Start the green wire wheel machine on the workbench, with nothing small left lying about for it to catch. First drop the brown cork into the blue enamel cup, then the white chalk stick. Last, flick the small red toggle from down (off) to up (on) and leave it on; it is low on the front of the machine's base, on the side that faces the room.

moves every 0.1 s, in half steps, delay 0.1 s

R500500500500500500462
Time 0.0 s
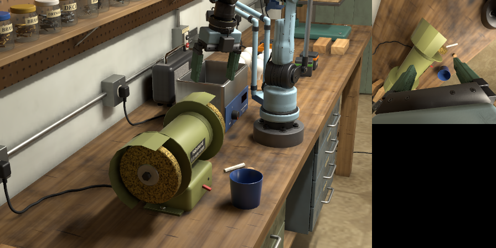C522 R514615609484599506589512544094

R506504499496510499500
R512510500488528498500
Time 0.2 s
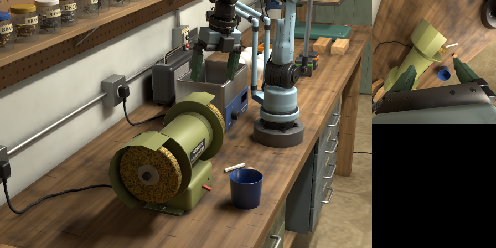C522 R514615609484599506589512544094

R525518497480552495500
R535526496473574492500
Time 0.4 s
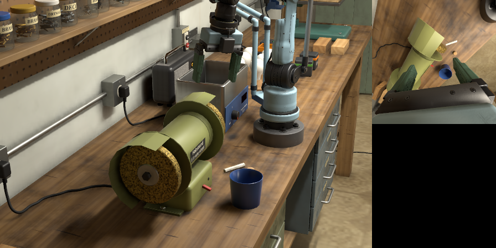C522 R516617609485599502595514528077

R543532495467588490500
R545536496465596487500
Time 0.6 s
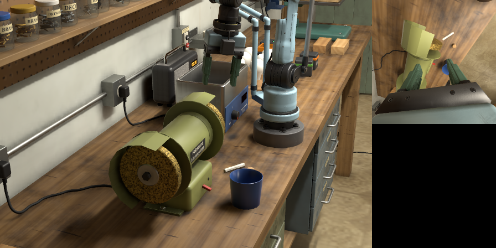C522 R520620608488599495599512499056

R545538496466600483500
R545540498468600482500
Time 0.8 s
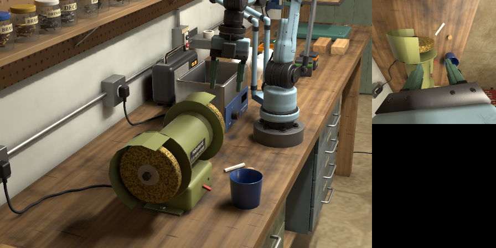C522 R523623608489599489596507474056

R545544498468602480500
R545546498469602478500
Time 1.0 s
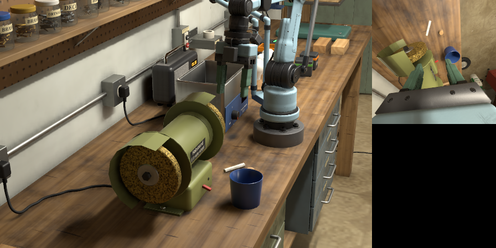C522 R529628608490597480577495437056

R544548500467600476500
R542550501467600474500
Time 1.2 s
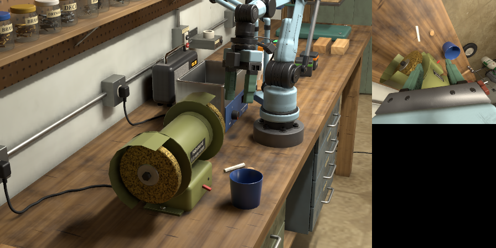C522 R533632607490596473552482416056

R540552501470602470500
R536554503470602466500
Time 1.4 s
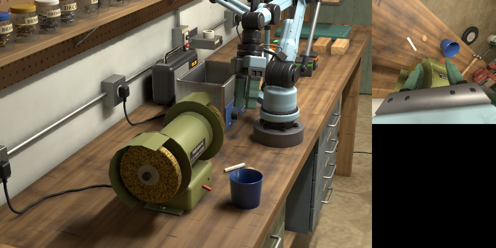C522 R537637607488593466519469407056

R530554504472600464500
R526556505473602460500
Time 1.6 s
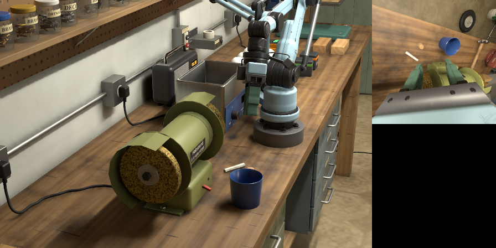C522 R539641608487592462493461408056

R517552506475602458500
R511550507480602455500
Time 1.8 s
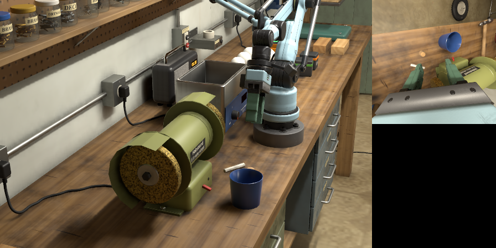C522 R542647608486590459459457420056

R505548509482600453500
R501546508484598452500
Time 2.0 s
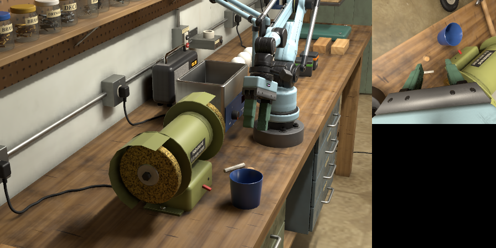C522 R543651609485589458429461442056

R495546505488592456500
R494546503493580461500
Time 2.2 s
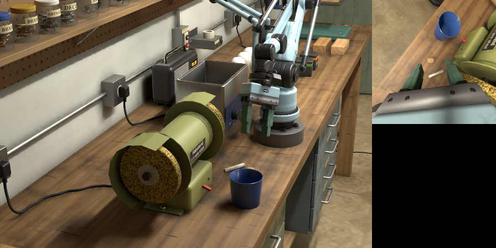C522 R543656610486589457409471471056

R494544501496560471500
R494540499497540479500
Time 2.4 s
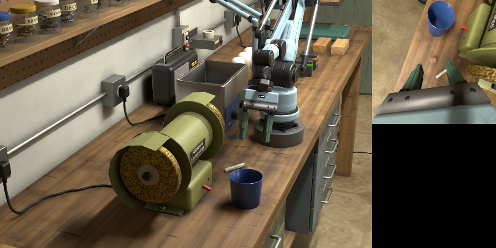C522 R542661610486590459402483495056

R496528498499520490500
hold
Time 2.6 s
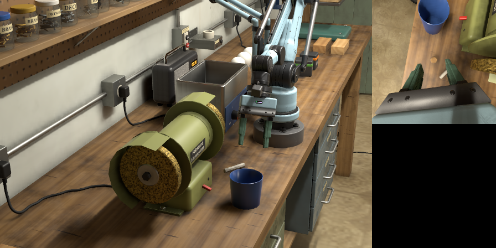C522 R541664610487591460401488507056

R500504498500502500500
R500500500
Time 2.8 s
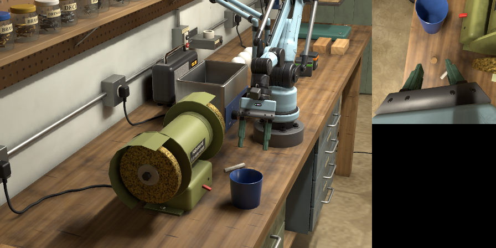C522 R541665610487591460401489509056

hold
R498504500
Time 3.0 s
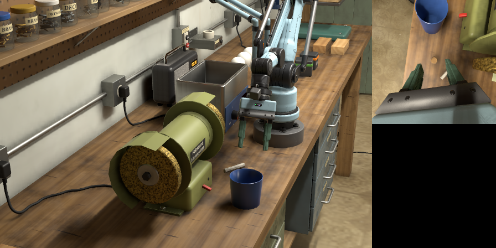C522 R541665610486591460401489509056

R497520494
R496536487
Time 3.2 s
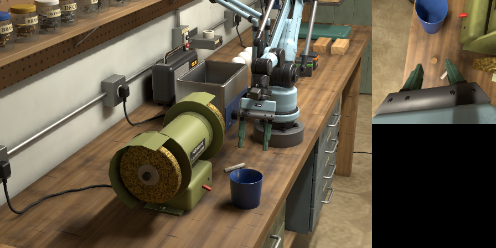C522 R541667609486591460401489509056

R494552483
R492558483
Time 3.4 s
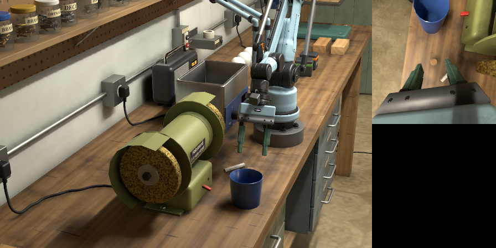C522 R541670608486591460401489509056

R494554485
R495546489500500500460
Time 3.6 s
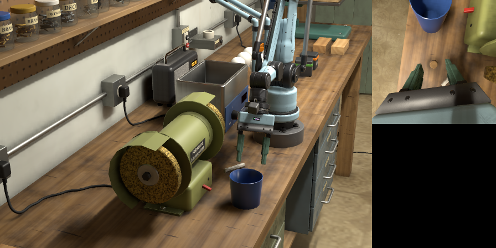C522 R540676606486590460401489509056

R497534494500500500460
R499524496500500500460
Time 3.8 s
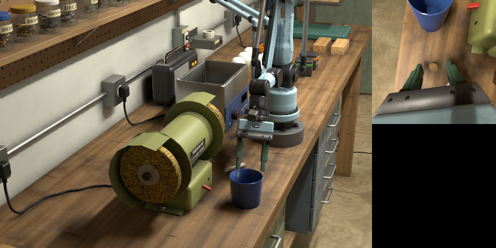C522 R539681605486590459401489509052

R500512498502500500462
hold
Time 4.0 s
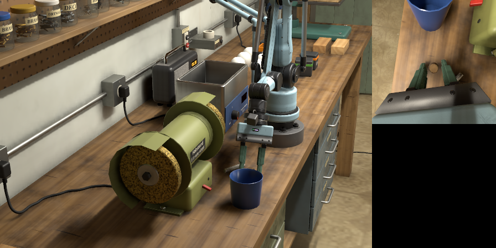C522 R539682605486590460401489509024

R500500500
hold
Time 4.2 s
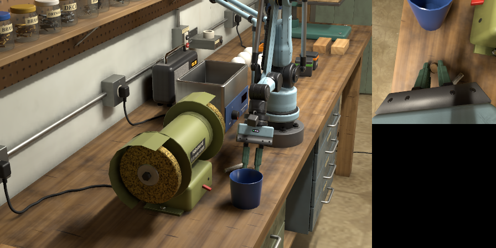C522 R539682605486591460401489509019

hold
hold
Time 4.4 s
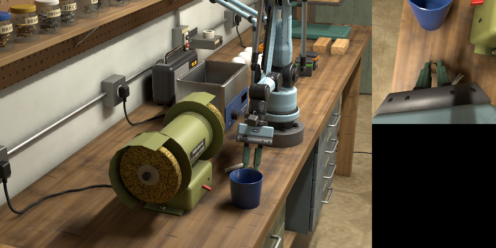C522 R539682605486591460401489509018

R500480502
R502458502498498500496
R506438499498496504500
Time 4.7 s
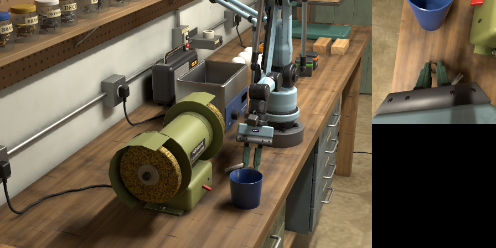C522 R539680605486591460401489509018

R511428489495494509500
R515422474490492517500
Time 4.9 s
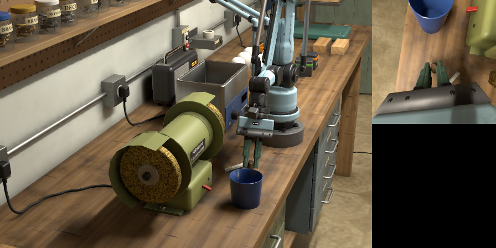C522 R540675605486590460401488508018

R523418445478484527500
R527420417468482530500
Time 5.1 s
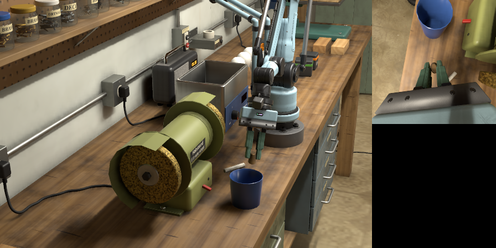C522 R541668603483589457402484506017

R524424396461484523500
R506436392459494505500
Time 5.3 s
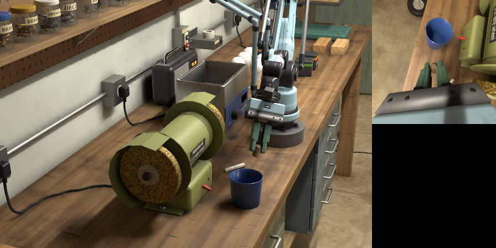C522 R544658594476580445404472501017

R475456398463508477500
R451478413469518460500
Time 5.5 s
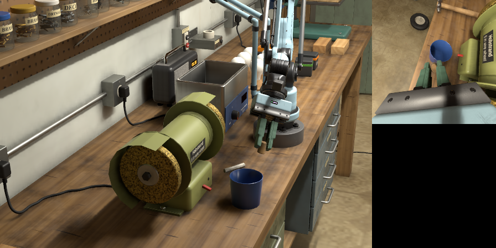C522 R544653583477572435404472503017

R438502434473516458500
R447520455480510467500
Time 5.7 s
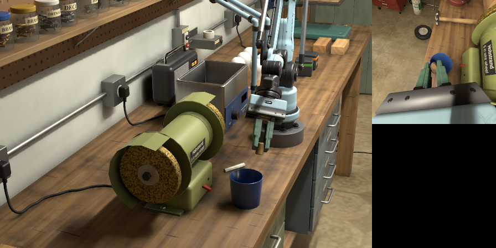C522 R539651575483569429401488512017

R465532477486504482500
R485530492
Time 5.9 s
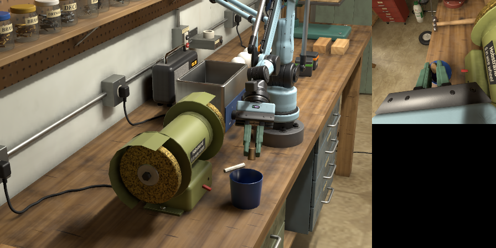C522 R534653571488565425401498515017

R496518498
hold
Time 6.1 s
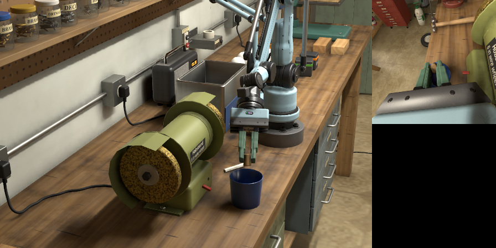C522 R533656571488564424401500515017

hold
hold
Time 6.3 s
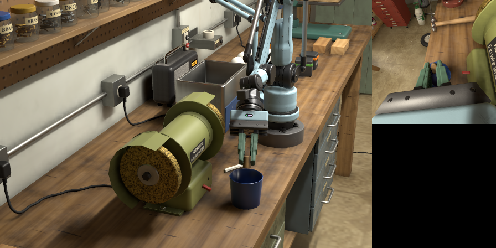C522 R533656570488564424401499515017

R498514500
R498530500
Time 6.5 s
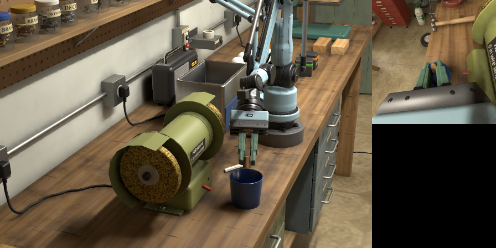C522 R533657571488564424401499515017

R498542500
R498544500500500498512
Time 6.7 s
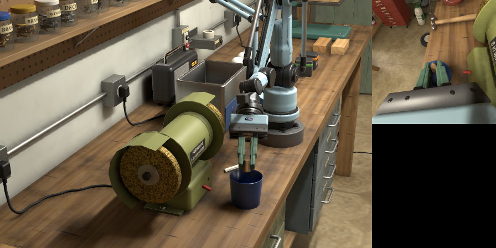C522 R533660570488564424401499515017

R498538500
R500528500
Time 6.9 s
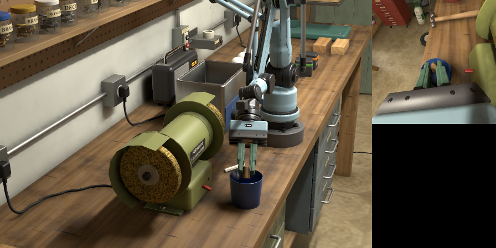C522 R533664570489564424401500515017

R500516500
hold
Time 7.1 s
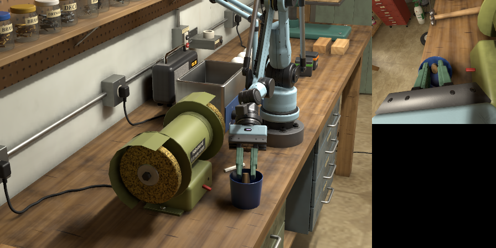C522 R533667570489564424401500515029

hold
hold
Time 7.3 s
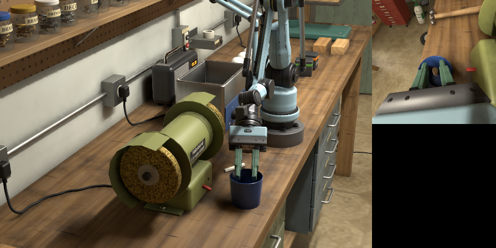C522 R533667570489564424401500515029

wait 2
R500482502500498502511
R501462506503494506500
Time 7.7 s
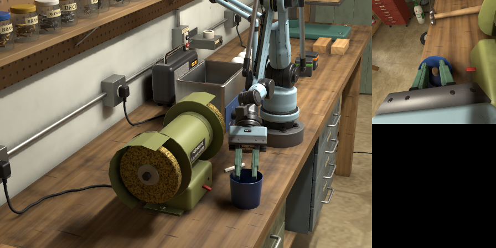C522 R533667570489564424401500515029

R505446525511480526500
R509442543520464549500
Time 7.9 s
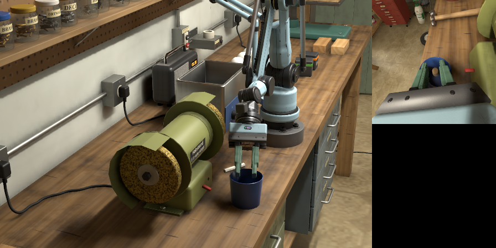C522 R533663571489565425401497512039

R510448562526450564500
R511458570531442571500
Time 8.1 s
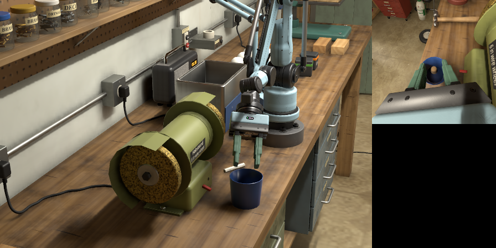C522 R533658575487567427401484503040

R510470576533436569500
R512478582536434565500
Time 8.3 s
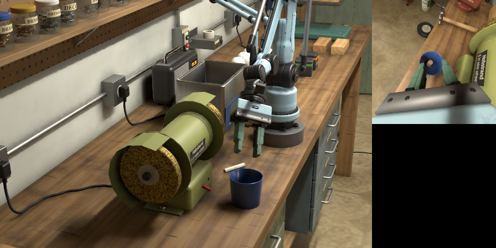C522 R535653583484572433412458476040

R510488592539434559500
R511498600543434556500
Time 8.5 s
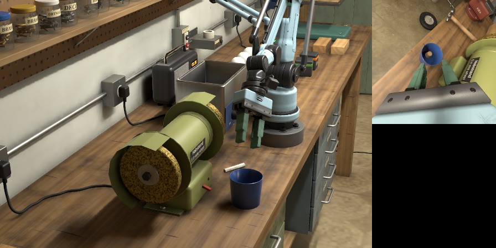C522 R535651589483576437426448458040

R509512600546434548500
R506522594549434543500
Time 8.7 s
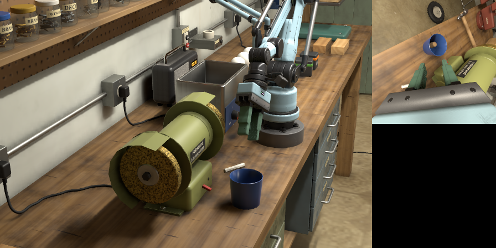C522 R537651601480582446454444431040

R500528577549434539500
R498532564552432537500
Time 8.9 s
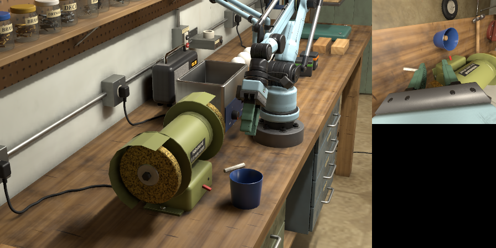C522 R537653610480587455478451415040

R494532550550432535500
R493534541548434532500
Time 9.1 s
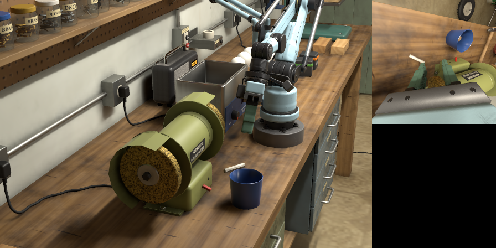C522 R537656616478591466504466406040

R490536533543442528500
R489538525535452523500
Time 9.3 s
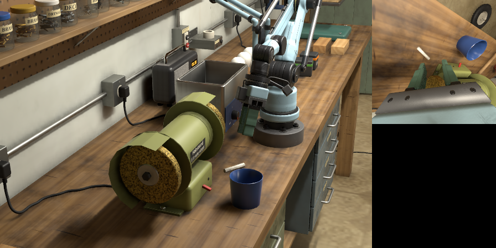C522 R536660619474593475527482405040

R490536515525468513500
R493532507515482508500
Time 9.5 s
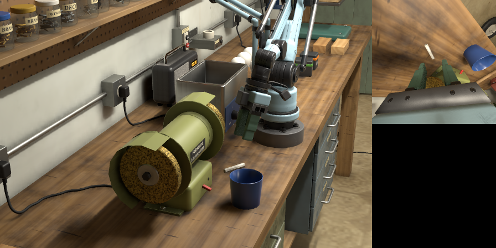C522 R535662621472594480539492408040

R496522503
hold
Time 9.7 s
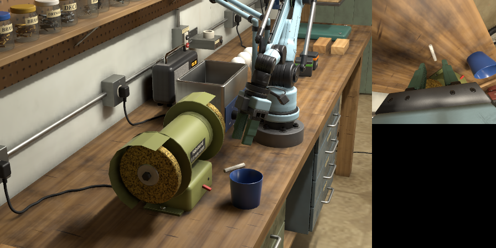C522 R534666622470594484547500412040

R500500500500500500500
hold
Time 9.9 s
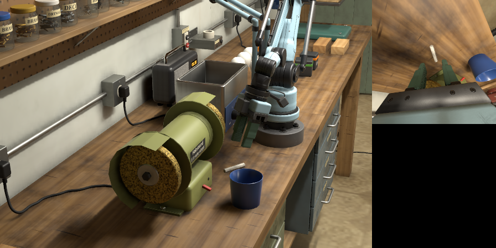C522 R534667622470594484547500412040

R500500498
hold
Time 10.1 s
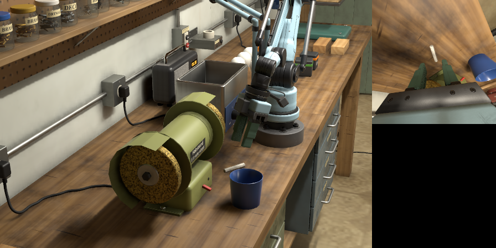C522 R534667622470594484547500412040

hold
hold
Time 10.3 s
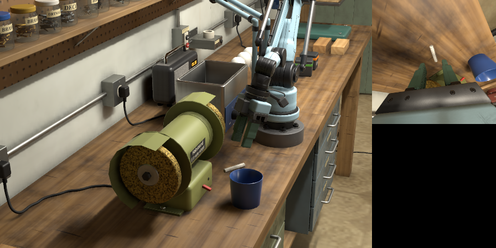C522 R534667622470594484547500412040

R496518498
R493536495
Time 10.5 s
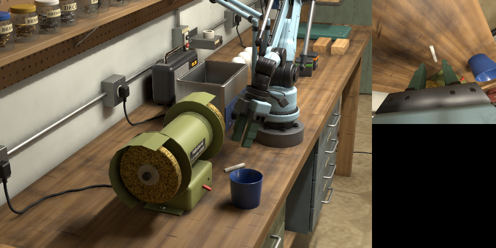C522 R534668622470594484547500412040

R489552493
R489558493
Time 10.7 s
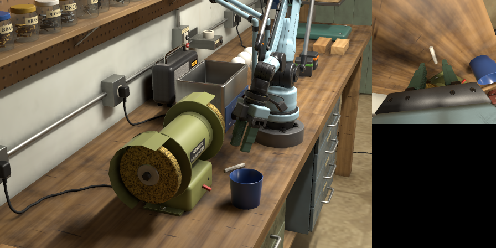C522 R533673621470594484547500412040

R489556493
R491548495500500500460
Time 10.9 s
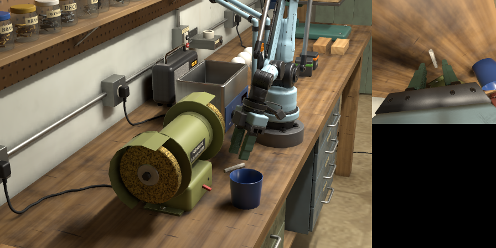C522 R532678620470594484547500412040

R494536497
R498526500
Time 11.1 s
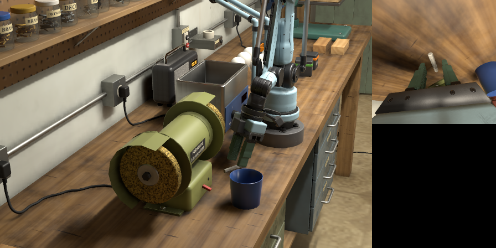C522 R531682620469594484547500412040

hold
hold
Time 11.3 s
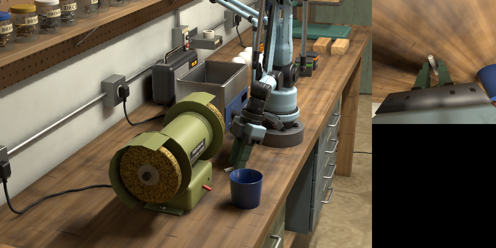C522 R531684620469594484547500412010

R500500500
hold
